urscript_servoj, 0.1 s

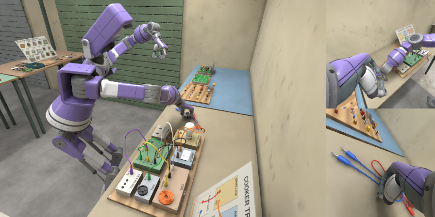R joints 112 4 -114 68 52 -47 64, 620 64 -15, 6 -12 -99, 92 39 0, 0, tips 18 40 107, 19 53 107, 6 43 71, -10 40 63. L joints 140 70 -81 108 124 -76 11, 426 192 362, -24 -28 -93, -77 64 0, 14, tips 17 -27 106, 17 -67 108, 6 -44 74, -10 -40 66. Torso joints 402. Base. Camera 394 -999 694, 5 86 -50, 100 -5 1
servoj([1.9474, 0.0726, -1.9963, 1.1843, 0.8998, -0.8186, 1.1098]) # right
rq_move(255) # right
set_thumb([0.018, 0.040, 0.107]) # right
set_index([0.019, 0.053, 0.107]) # right
set_middle([0.006, 0.043, 0.071]) # right
set_ring([-0.010, 0.040, 0.063]) # right
servoj([2.4493, 1.2263, -1.4139, 1.8811, 2.1593, -1.3330, 0.1966]) # left
rq_move(218) # left
set_thumb([0.017, -0.027, 0.106]) # left
set_index([0.017, -0.067, 0.108]) # left
set_middle([0.006, -0.044, 0.074]) # left
set_ring([-0.010, -0.040, 0.066]) # left
set_torso([0.402])
set_base([0.000, 0.000, 0.0000])

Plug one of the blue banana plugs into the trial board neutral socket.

servoj([1.9494, 0.0744, -1.9956, 1.1896, 0.9050, -0.8245, 1.1066]) # right
set_thumb([0.019, 0.050, 0.100]) # right
set_index([0.021, 0.043, 0.102]) # right
set_middle([0.006, 0.043, 0.068]) # right
set_ring([-0.010, 0.041, 0.061]) # right
set_index([0.017, -0.068, 0.107]) # left
set_base([0.000, 0.000, -0.0001])
